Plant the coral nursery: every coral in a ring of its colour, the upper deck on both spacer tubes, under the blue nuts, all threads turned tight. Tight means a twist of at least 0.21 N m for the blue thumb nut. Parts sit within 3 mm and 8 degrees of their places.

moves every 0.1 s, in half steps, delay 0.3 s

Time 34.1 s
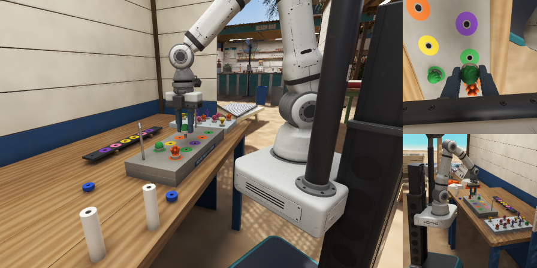C517 R482550412499600500592501460029e555433410

R500548500
R500542500
R500534500
R500528500
R500524500
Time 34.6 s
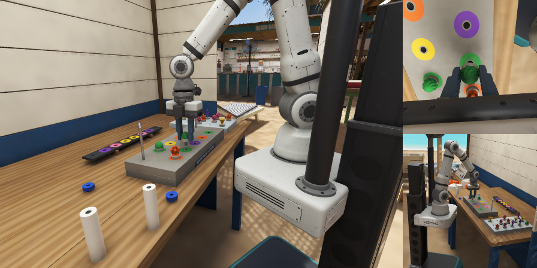C517 R482558412499600500592501460029e549435410

R500514500
R500506500
hold
hold
R500500500500500500514
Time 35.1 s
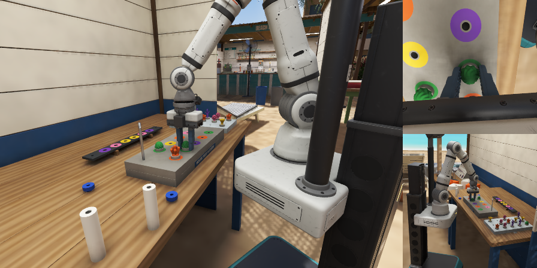C517 R482565412499600500592501460029e543436410

hold
hold
hold
hold
hold
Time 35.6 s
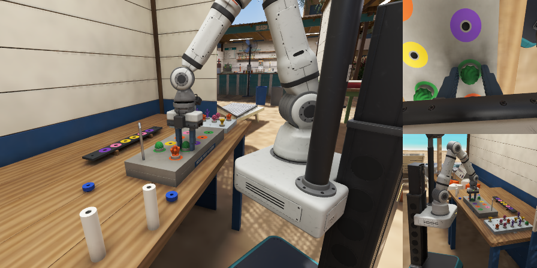C517 R482566412499600500592501460043e543436410

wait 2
R500480500
R501458504
R508432518
R516418537
R527422562
R537440580
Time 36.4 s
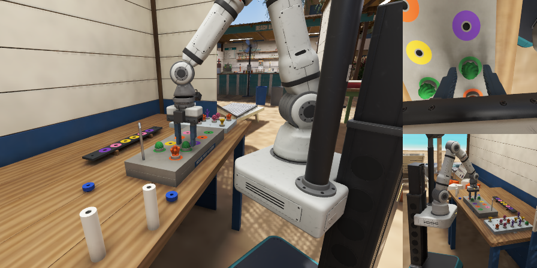C517 R482560413499600500592501460043e546435410

R539462595
R542476600
R545488605
R545496605
R545504605
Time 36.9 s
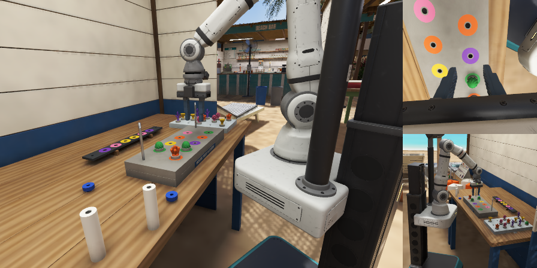C517 R492543434499600500592501460043e565431412

R545508605
R545512607
R543514607
R543518607
R545520605
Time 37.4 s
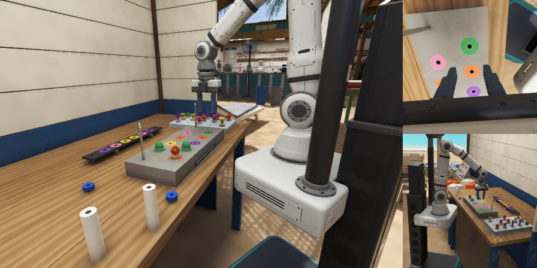C517 R504544461499600500592501460043e566432417

R545522605
R543522605
R542524602
R541524598
R533520580
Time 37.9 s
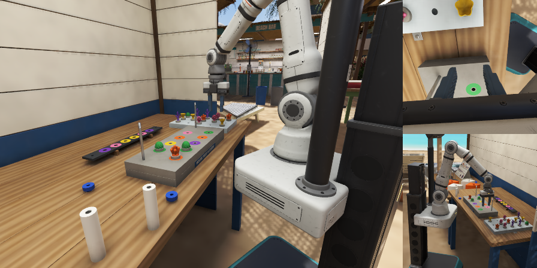C517 R516548488499600500592500460043e561434429

R522516555
R512510527
hold
hold
hold
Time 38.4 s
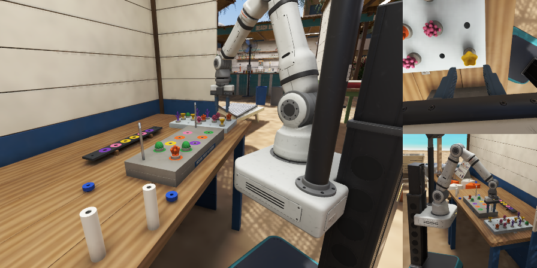C517 R523553505500600500592500460043e559437440

hold
R498512500
R498528500
R498550500
R500562500
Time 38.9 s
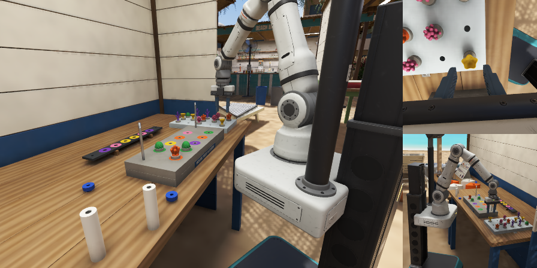C517 R523554506500600501592500460043e558438441

R500560498
R500550500
R500538500
R500528500
R500514498
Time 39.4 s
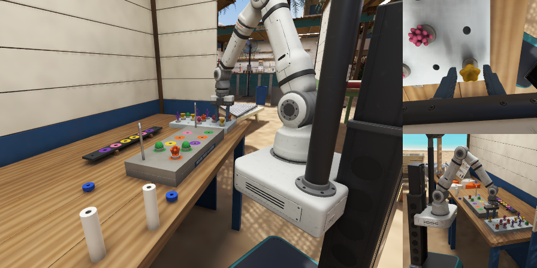C517 R523568506500600500592500460043e554442449

hold
R500500500
R500500500500500500485
hold
hold
hold
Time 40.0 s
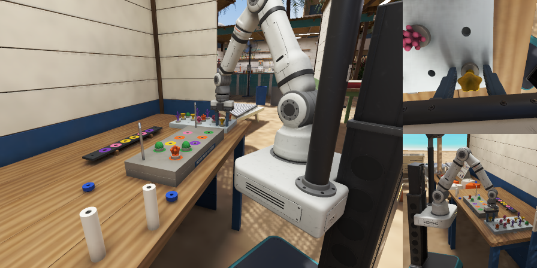C517 R523572506500600501592500460043e552443451

hold
hold
R500498500500500500497
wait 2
R500500500
hold
R500498500
R500482500
R500464498
R496442489
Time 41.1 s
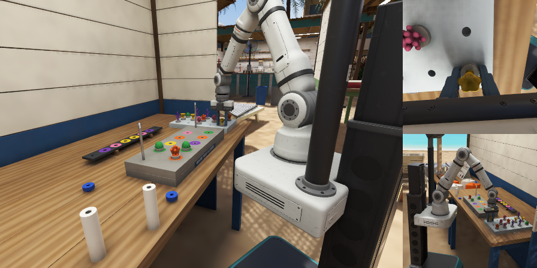C517 R523571506500600501592500460031e552443451

R491430477
R480430452
R470440427
R459454412
R451468410
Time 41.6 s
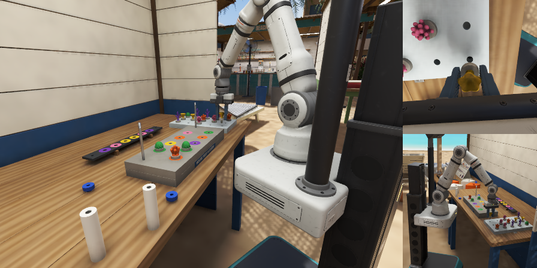C517 R521559502500600501592500460031e557437440

R445478409
R439484410
R435490411
R432494414
R431498416
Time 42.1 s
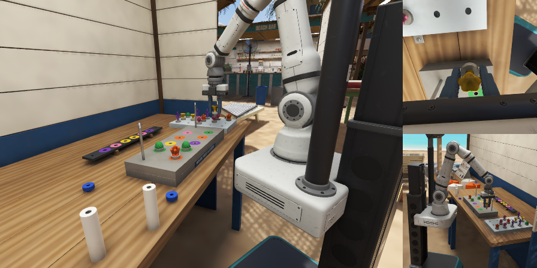C517 R509549480500600501592500460031e560433425

R429498416
R427502417
R425502419
R427506419
R427506417
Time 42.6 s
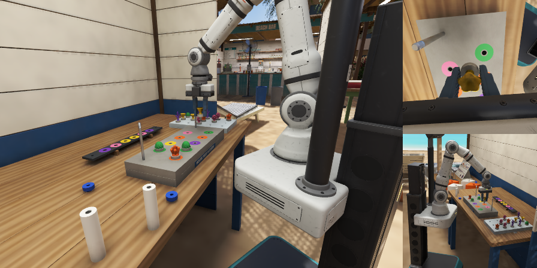C517 R491548458500600501592500460031e555434420

R429508418
R434508423
R449508437
R465504455
R483502477
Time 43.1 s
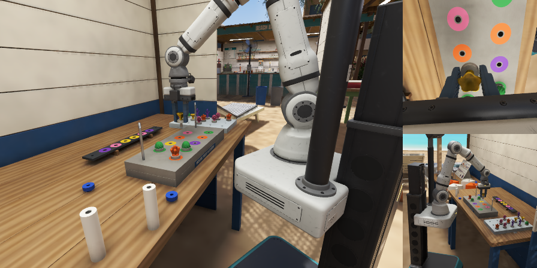C517 R472549436500600501592501460031e544436417

hold
hold
hold
R500516500
R498532500
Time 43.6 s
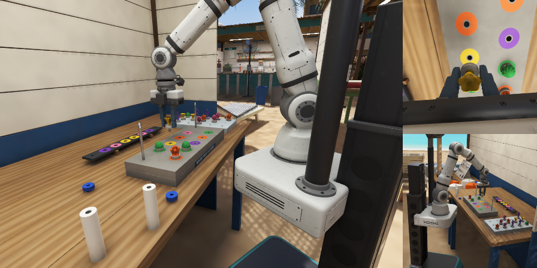C517 R466550429500600501592501460031e541437415

R498546500
R500550500
R502544500
R500534500
R500528500
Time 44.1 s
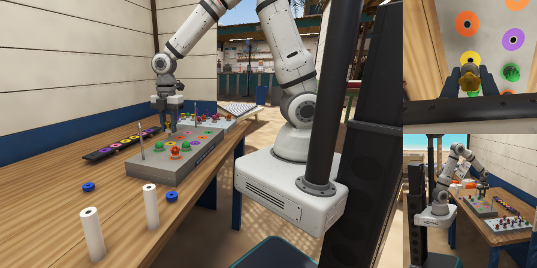C517 R466557429499600500592501460031e536439416

R500526500
R500516500
hold
hold
R500500500500500500512
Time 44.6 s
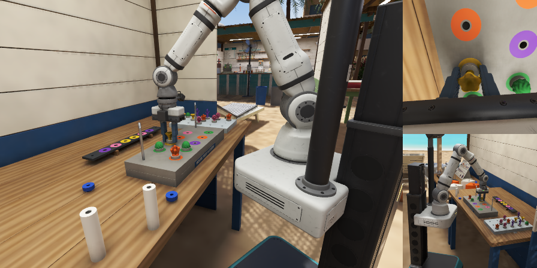C517 R466565429499600500592501460031e532441417

hold
hold
hold
hold
hold
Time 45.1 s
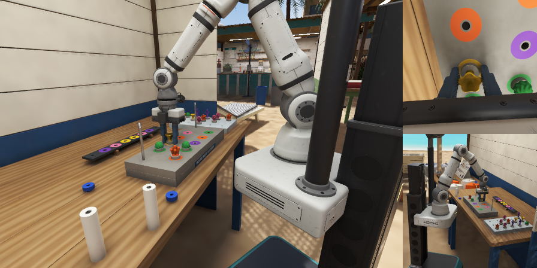C517 R466566429499600500592501460043e531442417

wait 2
R500482500
R500460502
R501434504
R501422513
R499426539
R497440567
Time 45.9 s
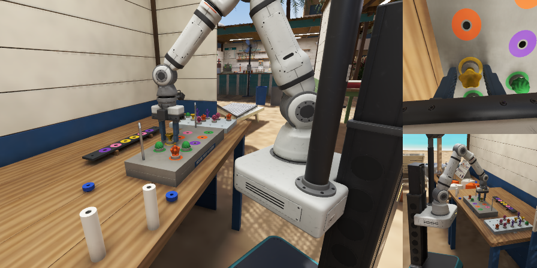C517 R466560429499600500592501460043e536439416

R495458591
R495472601
R496486606
R495494608
R495500610
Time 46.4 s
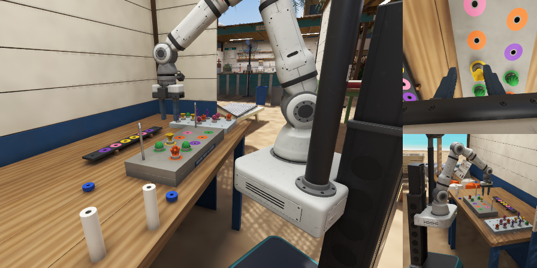C517 R466544444499600500592501460043e541438421

R495504610
R495508608
R495510608
R495512608
R495514608
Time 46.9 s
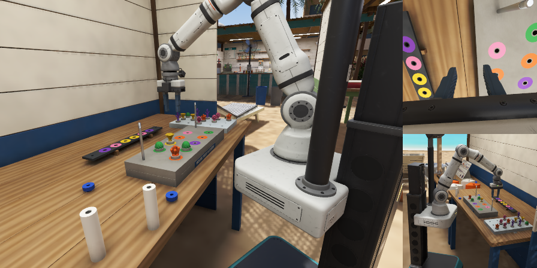C517 R465544473500600500592500460043e535442433

R494514605
R494516605
R495518608
R496518606
R496518604
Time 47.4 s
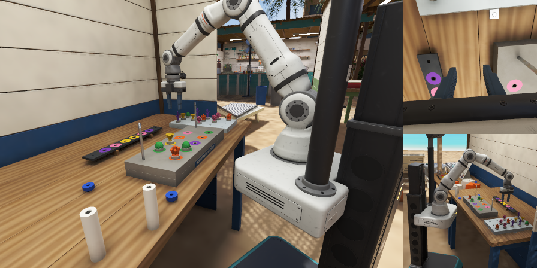C517 R464547501500600500592500460043e529452448

R496518598
R496516577
R498510553
R498502526
R500500508
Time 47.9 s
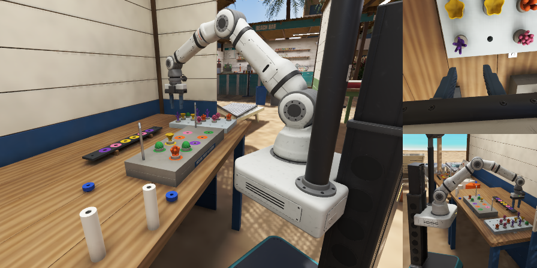C517 R463552528500600500592500460043e523466464

hold
hold
R500512498
R500528498
R500550498
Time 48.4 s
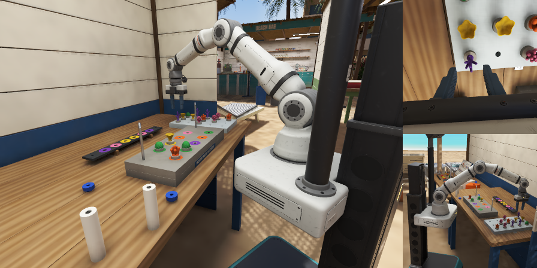C517 R463553533500600501592500460043e523468466

R500562498
R500560498
R500550498
R500538500
R500528500
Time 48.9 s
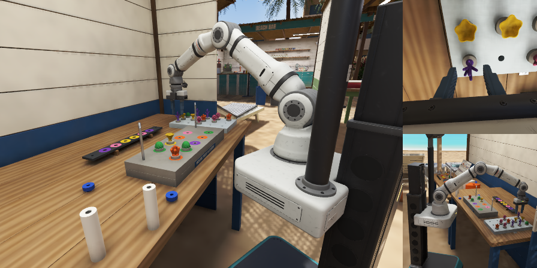C517 R463564532500600501592500460043e521471468

hold
R500504498
hold
R500500500500500500484
hold
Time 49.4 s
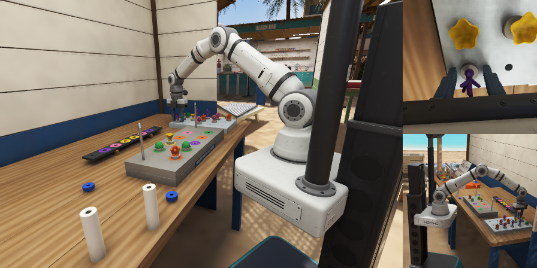C517 R463571532500600501592500460043e520474469

hold
hold
hold
hold
R500498500500500500497
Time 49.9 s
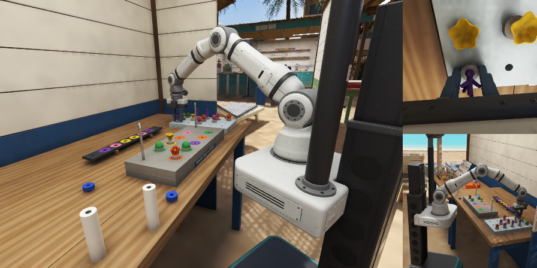C517 R463571532500600501592500460029e520474469

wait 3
R500482500
R500462498
R502438490
R505426477
R511424451
R519432426
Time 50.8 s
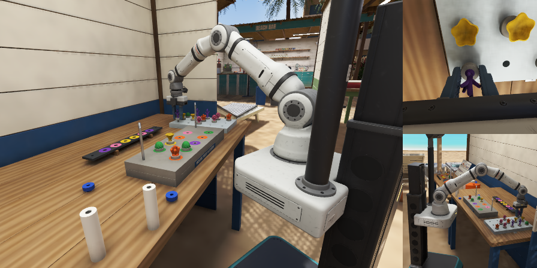C517 R463564532500600501592500460029e521470468

R524448407
R528462400
R528474398
R529482396
R529488394
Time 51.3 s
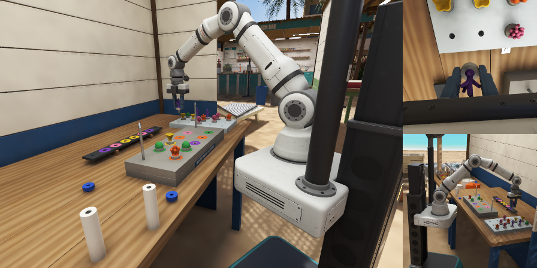C517 R467549512500600501592501460029e529453453

R527492393
R529496394
R529498394
R529500394
R529502396
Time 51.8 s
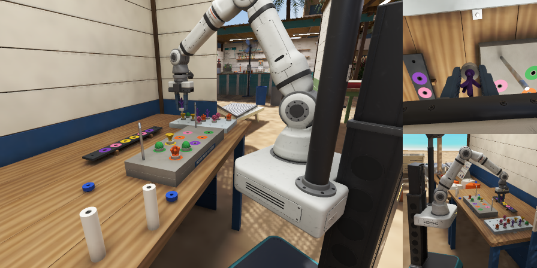C517 R475546485500600501592501460029e540441436

R529506396
R529506394
R529506394
R527508395
R526510397
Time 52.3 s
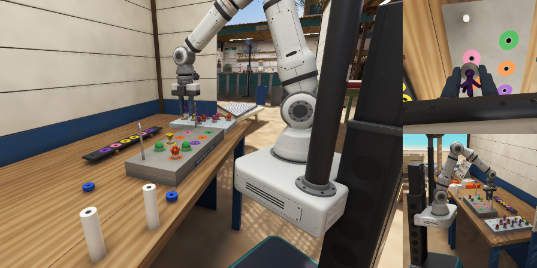C517 R482547457499600501592501460029e550435422

R525510403
R522508423
R514506448
R506502473
hold
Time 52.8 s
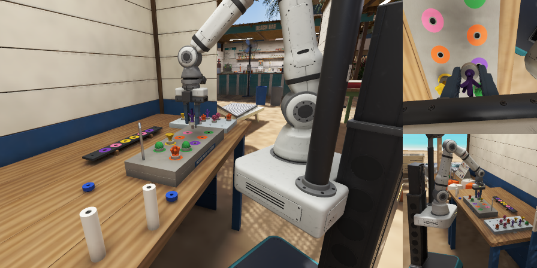C517 R488549433499600501592501460029e558433414

hold
hold
hold
R500516500
R500534500
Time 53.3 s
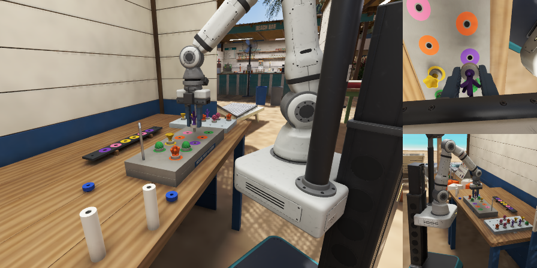C517 R489550428499600500592501460029e560432413

R500546500
R500548500
R500542500
R500536500
R500530500
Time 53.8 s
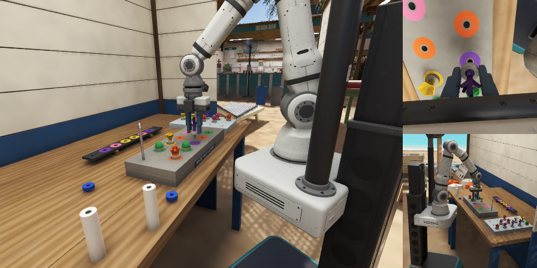C517 R489558428499600500592501460029e553434414

R500524500
R500514500
hold
hold
R500502500500500500514
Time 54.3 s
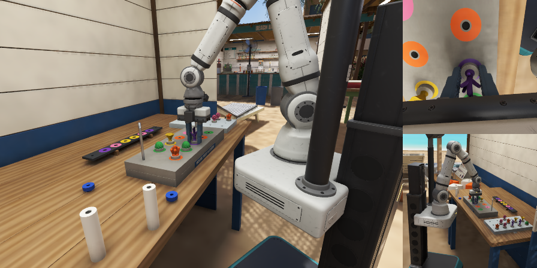C517 R489566428499600500592501460029e547435415

hold
hold
hold
hold
hold
hold
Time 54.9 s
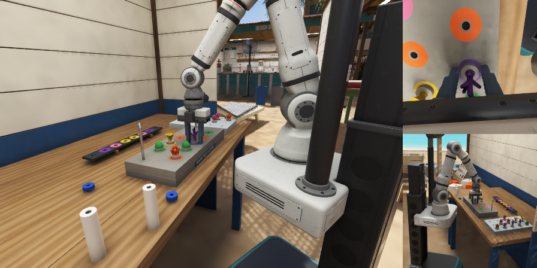C517 R489566428499600500592501460043e547435415

hold
R500478500
R500452500
R503420503
R504402509
R510396527
R517402549
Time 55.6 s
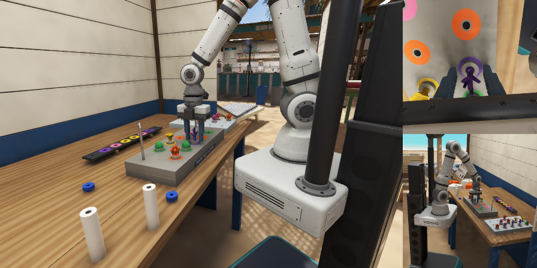C517 R489559428499600500592501460043e555433414

R525422576
R529444593
R529468605
R527486613
R524502617
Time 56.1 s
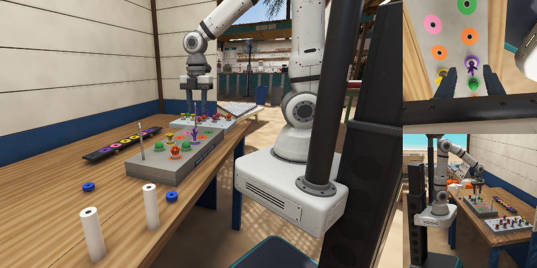C517 R493537438499600500592501460043e569431412

R520512618
R516518617
R513524618
R509530617
R506536616
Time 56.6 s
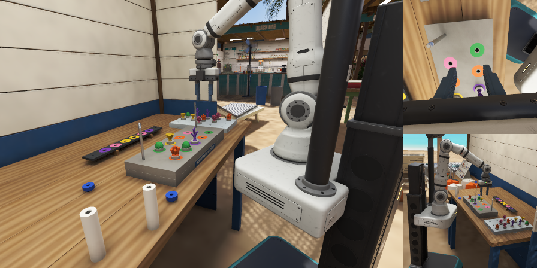C517 R500533466499600500592501460043e566432417

R502538615
R498540615
R494542614
R492542613
R488540612
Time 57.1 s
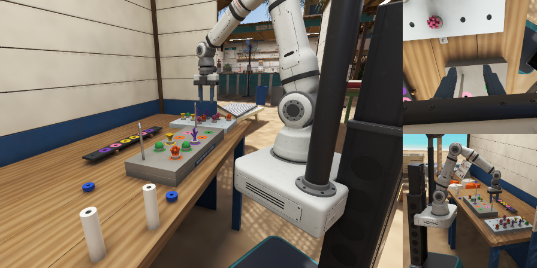C517 R503541499500600500592500460043e553438438

R485540605
R486534585
R488524559
R493512529
hold
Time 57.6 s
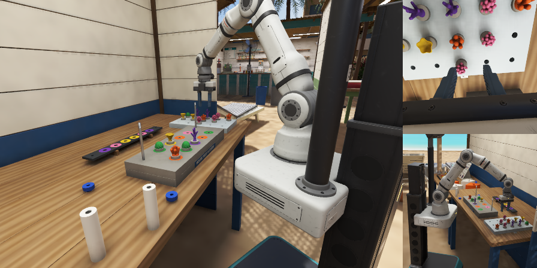C517 R500551528500600500592500460043e544450459

R500500502502502500500
hold
hold
R500514500
R498530500
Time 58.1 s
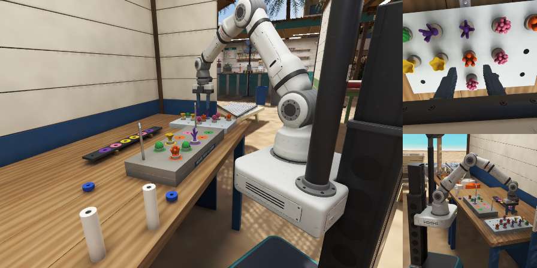C517 R499553533500600501591500459043e543452462

R498550500
R498562500
R500560500
R500552500
R500538498
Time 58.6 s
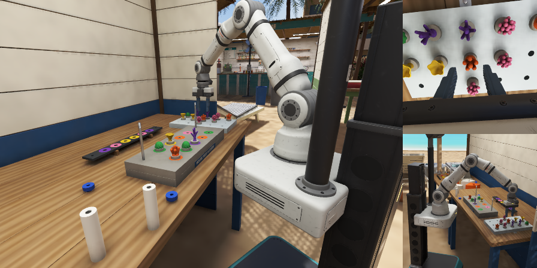C517 R499560533500600501591500459043e541455465

R500528498
R500514500
hold
hold
R500498500500500500484
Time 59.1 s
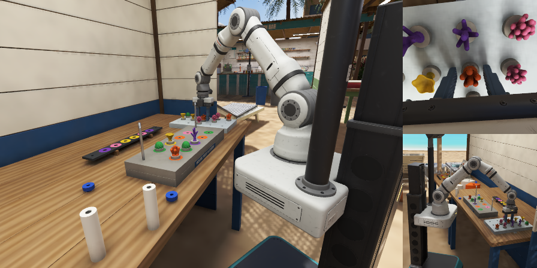C517 R499571533500600501591501459043e539459468

hold
hold
hold
hold
hold
